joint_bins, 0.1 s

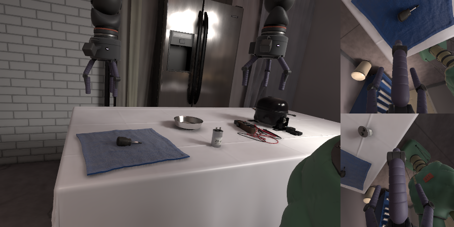R joints -22 17 15 110 -25 49 62, 432 -53 258, 0 0 -100, -37 -93 0, 102. L joints 17 34 6 78 -23 58 -7, 583 393 207, 0 0 -100, -1 -100 0, 78. Torso joints 228. Camera -34 449 295, 89 -39 -22, -38 -92 9

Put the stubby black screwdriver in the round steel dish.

128 125 129 131 127 127 134 255 126 138 129 121 127 125 130 171 128
